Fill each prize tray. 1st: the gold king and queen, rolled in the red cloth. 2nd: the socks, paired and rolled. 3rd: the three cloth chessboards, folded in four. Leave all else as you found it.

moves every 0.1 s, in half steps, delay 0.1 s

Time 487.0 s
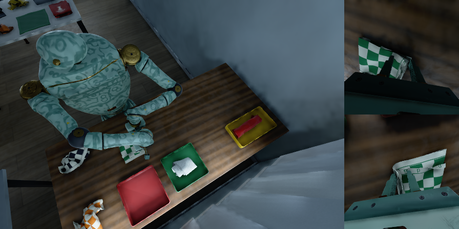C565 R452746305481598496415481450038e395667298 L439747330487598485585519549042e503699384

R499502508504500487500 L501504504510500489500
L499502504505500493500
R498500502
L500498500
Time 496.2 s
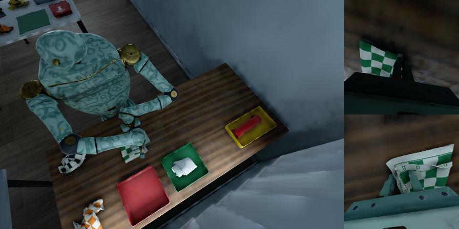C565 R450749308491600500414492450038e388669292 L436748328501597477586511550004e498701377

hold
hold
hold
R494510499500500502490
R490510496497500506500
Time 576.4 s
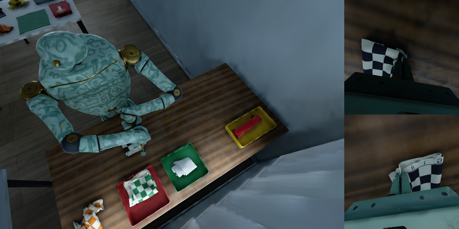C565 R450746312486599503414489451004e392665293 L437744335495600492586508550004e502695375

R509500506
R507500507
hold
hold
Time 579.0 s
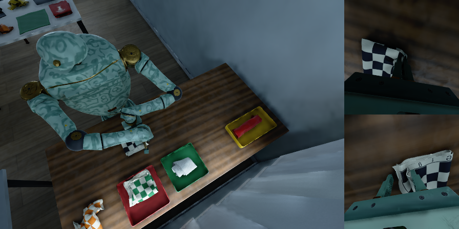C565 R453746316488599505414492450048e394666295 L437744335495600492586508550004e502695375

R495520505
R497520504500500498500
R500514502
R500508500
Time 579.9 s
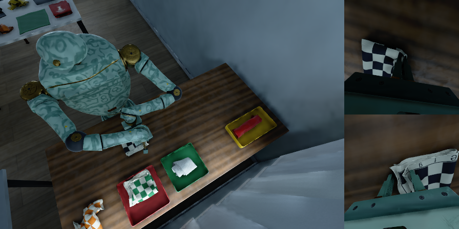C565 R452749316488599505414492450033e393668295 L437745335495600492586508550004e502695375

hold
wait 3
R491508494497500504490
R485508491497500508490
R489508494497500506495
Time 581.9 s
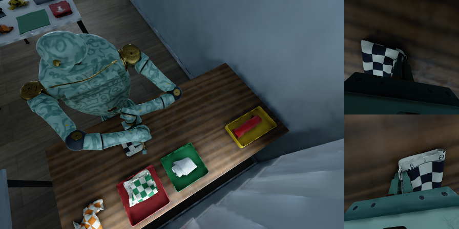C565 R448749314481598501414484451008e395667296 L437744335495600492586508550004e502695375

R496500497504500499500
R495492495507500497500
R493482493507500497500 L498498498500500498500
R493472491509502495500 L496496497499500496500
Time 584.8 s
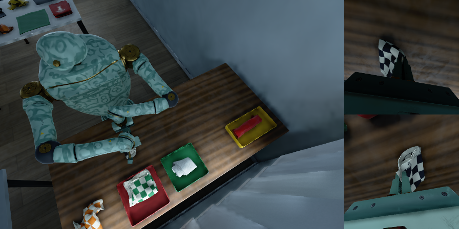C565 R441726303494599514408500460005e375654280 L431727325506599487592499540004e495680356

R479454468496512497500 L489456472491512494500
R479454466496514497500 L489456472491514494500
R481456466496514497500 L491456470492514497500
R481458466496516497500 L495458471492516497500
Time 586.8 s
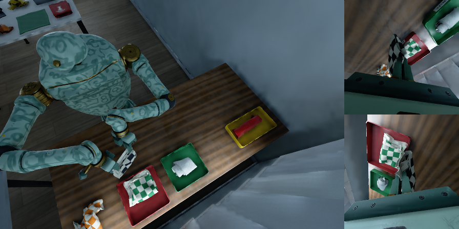C565 R433698268529594481419534548005e345643273 L446700289509588454581466452004e491684354

R507492473493528483500 L527492458493528481500
R507494473493526483500 L525492458491526482500
R511498469493522483500 L528496456491522482500
R516500466491518482500 L530500454489518482500
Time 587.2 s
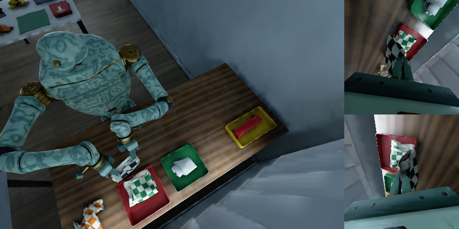C565 R435697262536588471435547560005e343646272 L452699279511584448565454440004e489688354

R518502465489516482500 L528502452489516482500
R518502465489516482500 L528502454489516482500
R518504465489516482500 L528502454489516482500
R518502466491514482500 L530502454489514482500
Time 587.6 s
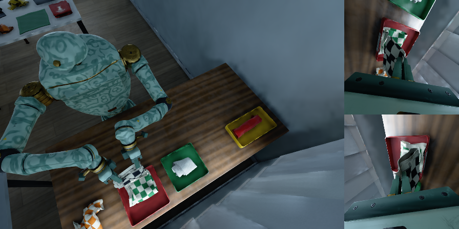C565 R439698254543580459450559563005e343650272 L458699269515579440550442436004e487690354

R518502466491514482500 L530502452489514480500
R518504465489514482500 L528502452489512480500
R521512461488510486500 L528508454487508484500
R523516457488504490500 L528516456486504489500
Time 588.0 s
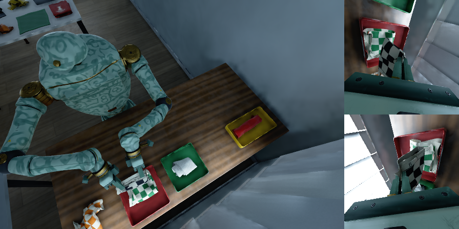C565 R443699247548573451462568563005e344654271 L464700260519573434538433436004e487689353

R523520457487500492500e514522500 L527520458487500492500
R523522457487500492500e514522502 L525520458487500492500
R521522457487500492500 L526520456485500491500
R521520457487500492500 L527522458485500493500
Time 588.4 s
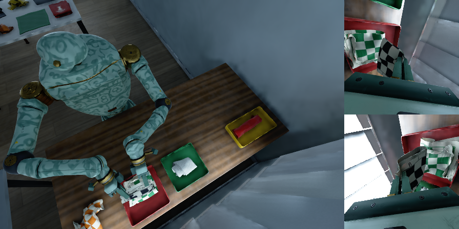C565 R449704238552565445467575557005e347659272 L469705250522565428532425442004e486689353

R524522455487500494500 L527522458487500494500
R521520457487500494500 L525520460487498492500
R513512474 L516510476491498494500
L505502493
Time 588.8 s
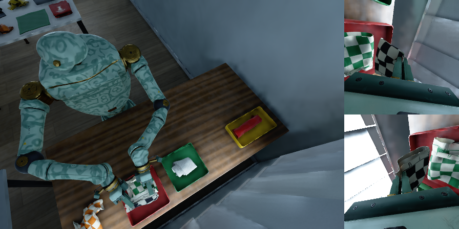C565 R454709229555557440471581550005e352667273 L475710241525557422528418450004e484690352

R498496500498502500500
R498498502
hold
hold
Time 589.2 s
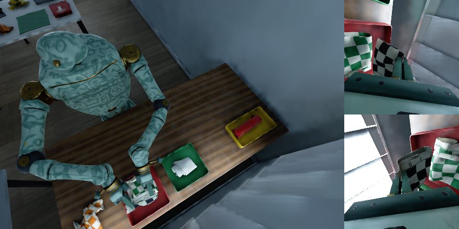C565 R454709229555557439471582550005e352667273 L475710241525557422528418450004e484690352

hold
hold
hold
hold
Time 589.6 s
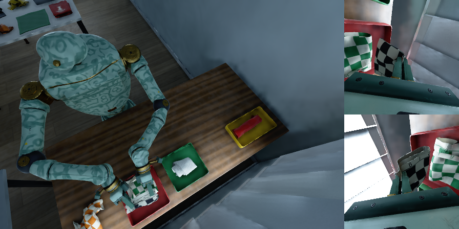C565 R454709229555557439471582550005e352667273 L475710241525557422528418450004e484690352

hold
hold
hold
hold
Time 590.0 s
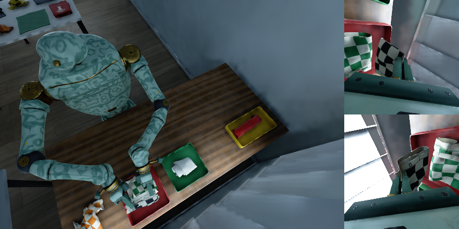C565 R454709229555557439471582550005e352667273 L475710241525557422528418450004e484690352

hold
hold
hold
hold
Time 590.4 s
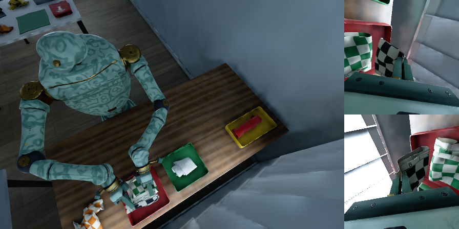C565 R454709229555557439471582550005e352667273 L475710241525557422528418450004e484690352

R501510492496500499500 L505510493498500500500
R507522483494500497500 L511522484496500497500
R510528479494500497500e513518504 L514528480494498497500
R508526479e515508505 L511526482494498499500
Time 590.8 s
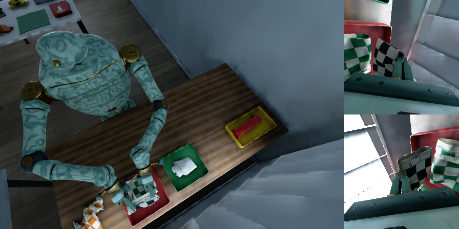C565 R455712226556555438473583548005e353669274 L476713238526555421527417451004e483690351

R505526485498500500500e515508505 L508526487
R501528492e512510504 L505528493
R496530499502500502500e506510503 L502530502502500500500
R493530507507500505500e504506503 L499528508506498503500
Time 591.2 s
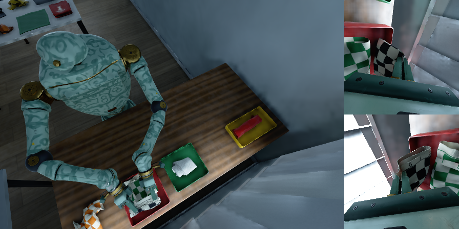C565 R456719224556554438472584548005e357672275 L477720236526554420527417452004e480692350

R489524514511500506500e500498500 L495524515511498506500
R487518518513502508500 L490520521513498508500
R486516520513502508500 L490518523513498508500
R486516522515500509500 L490516521515500509500
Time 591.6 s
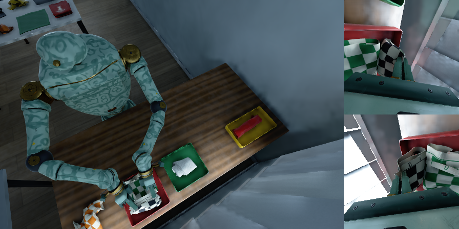C565 R455724227553562442469578555005e357671275 L475725239523562425531422445004e480692351

R484516522515500509500 L488516522515500509500
R485516520515500509500 L488514522515500509500
R486518520514500511500 L490516523515498509500
R486516520514500511500 L490516521515498509500
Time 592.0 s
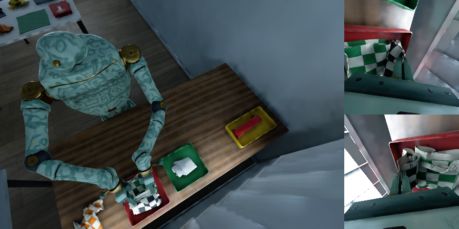C565 R452728231549571450464569562005e356670274 L473729244519571432536431437004e480693351

R486516520515500509500 L490516521515498509500
R486516520515500509500 L490516521515500509500
R486516520515500509500 L488518520515500509500
R486516522515500509500 L488518520515498509500
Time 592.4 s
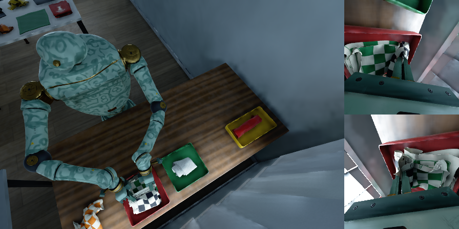C565 R450731235545579457460560569005e356670274 L471732248514579440539440430004e480693351

R484516522515500509500 L488516522515498509500
R484516522515500509500 L488516522513498508500
R486516522513500508500 L488518522513500508500
R486516520511500508500 L490518521513500506500
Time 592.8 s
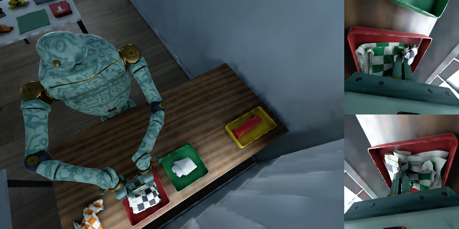C565 R447735240540585466457551575005e356670274 L468736252510585448543449425004e479694351

R491510515507500505500 L493512515
hold
R498500502
hold
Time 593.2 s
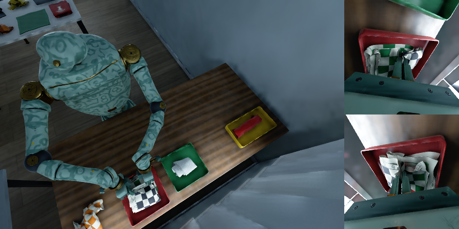C565 R446737241538587468456547576005e356670274 L467738254509587451544453424004e479694351

hold
R494502509502500502500 L496502510502500502500
R489508516e494494497 L493508517
R488510520502500502500 L492510521502498500500
R489510518 L490512521502498500500
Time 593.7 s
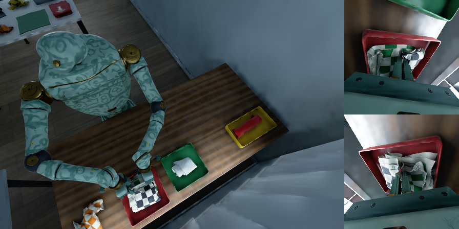C565 R445738244538587469456547577005e355670274 L466739256508587452544454423004e480696353

R489512518502500500500 L491514519
R489514516 L491514517502500500500
R492508511
L499502504
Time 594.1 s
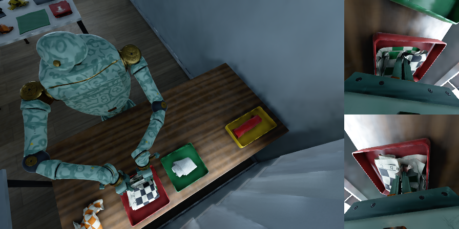C565 R443741247538587470456546577005e354671274 L464742259508588453544455423004e480699355

hold
hold
R495500507509500506515 L497500508507500505515
R492502513516500511500 L494500513515500509500
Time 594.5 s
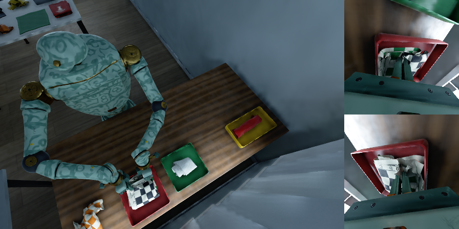C565 R442741248536589472455543578016e354671274 L464742260506589455545457422018e480698355

L492498509511500506500
R499498504504500503500
R500498502502500500500
L500498500
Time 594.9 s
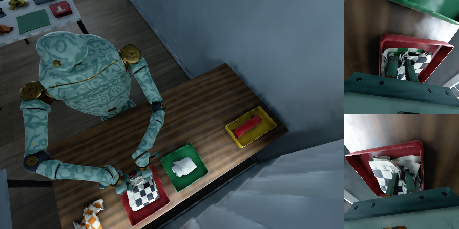C565 R442741249533591477454537580020e355670274 L463742261504591459546462420019e480697353

hold
hold
hold
R495496505504500503500 L497496508506500503500
R492494513509500506500 L492494513511500506500
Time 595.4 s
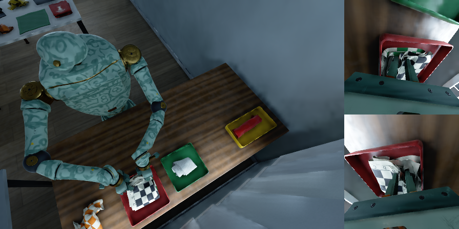C565 R442741249533592477453537580020e355670274 L463742261504591460546463420019e480697353

R491490515511500506500 L491492515513500508500
R491490515513500506500 L491490517511500508500
R491488515513500508500 L491488517511500506500
R491486517511500506500 L491486515511500506500
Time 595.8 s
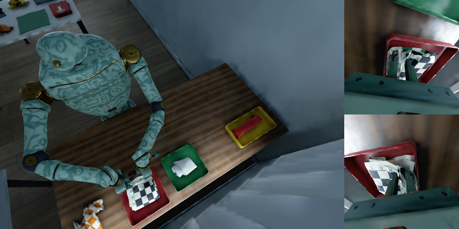C565 R440739252528595487452526584020e356668274 L461740265498595469548473416019e479695352

R491482517507500505500 L491484515509500506500
R491480515506500503500 L491480515506500503500
R491478517 L491478517
R491480517 L491480517502500500500
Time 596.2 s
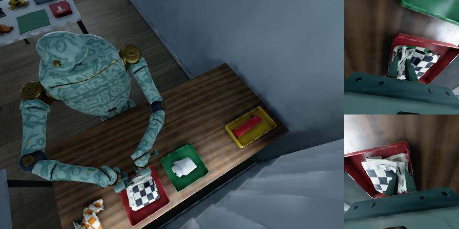C565 R438736255526596491451521585020e355666273 L460737267496596473549478415019e480694351

R492478513 L491480515
R495476507 L494476509
R499474504 L497474504
R502472500 L500472498
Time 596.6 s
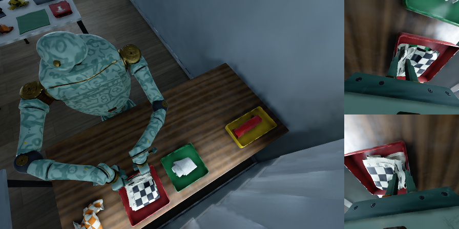C565 R437731257526596491451521585020e352663273 L458732270496596473549479415019e482693352

R503472496 L503472496
R503472492 L503472494
R505472493 L503472492
R505474495 L503474492
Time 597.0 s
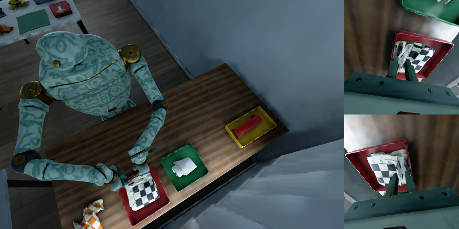C565 R438725256526596491451521585020e353660272 L459727269496596474549479415019e482691351

R502484498 L501484496
R500494500 L500494500
hold
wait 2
R468496483494504501509 L500494524497504506511
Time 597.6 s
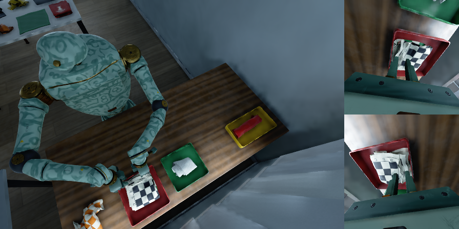C565 R438723256526596491451521585020e353659272 L459724268496596474549479415019e482688349

R437496465490508500500 L500488549494506511500
R425494461488510500500 L500486559494508513500
R425494461486510500500e432484497 L498486559494508513500
R427496461486508500500 L498488559494508513500
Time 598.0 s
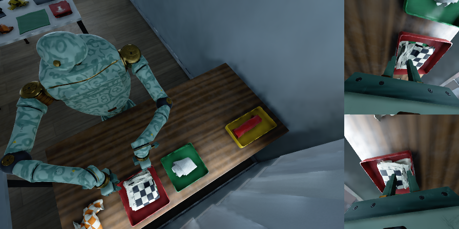C565 R426722248525595482456528585029e340656271 L460722277488595470546479414030e491693359

R425498461486508502500 L498488559493508515500
R425498463486510502500 L496490558493510515500
R425500463486510500500 L494490558494510513500
R421504462486512502500 L494490558494508513500
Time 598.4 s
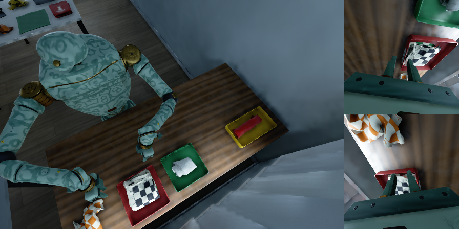C565 R412722241523593471461536585029e329655272 L459720288478591466544478413030e497697368

R417508462486514502500 L494490558493508515500
R417514464484514501500e443502515 L492492559491510517500
R421520464484512501500 L490492559491510517500
R431524466486512502500 L490492559491508517500
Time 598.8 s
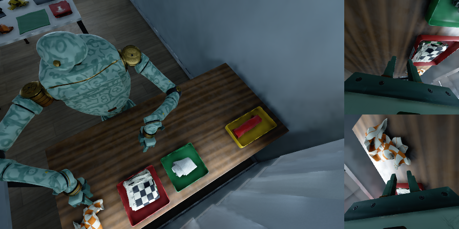C565 R392724232519588458470547583029e313657275 L458718302465586462540477411030e503701385

R444532468486512502500 L490492557491508517500
R463548467 L490494557491508515500
R479558470 L489496553491508515500e502516563
R491542482 L492498533e497512540
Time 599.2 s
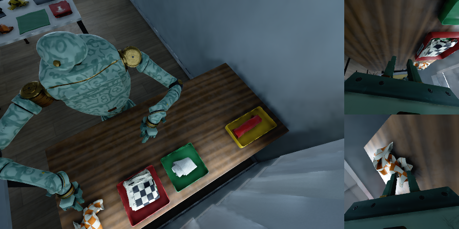C565 R382731225516585450475553581029e309660277 L456716313454579459538476411030e505704396

L498498512
R500500500498502500500
hold
hold
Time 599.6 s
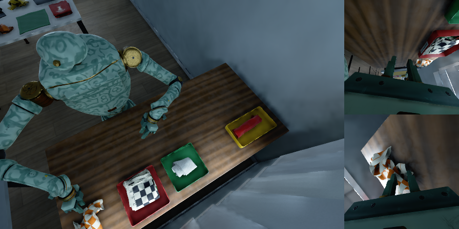C565 R381737223516585449475553581029e310663277 L455716317450576459537475410030e505705401

hold
hold
R500496502
L500500502
hold
